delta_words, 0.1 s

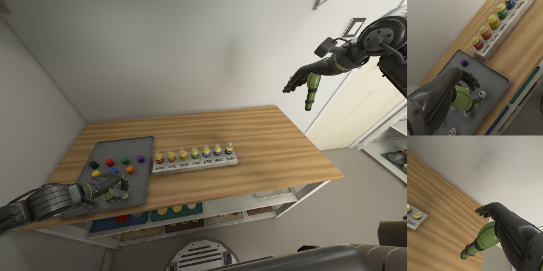R 319 240 420, 0 100 0, -15 0 99, 96, tips 15 -12 123, 21 106 124, 4 106 125, -13 107 122, -28 104 102. L -320 529 211, -1 100 0, -20 0 -98, 22, tips 15 -28 125, 24 -65 125, 6 -65 125, -10 -41 66, -21 -39 59. Base. Camera 1360, 0 71 70, 100 0 0

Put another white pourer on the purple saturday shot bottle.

R right 0t500500500 L down 13 tipaway 0 close 9t500494500i500505500m500504501r500500500l500500500 B500500500
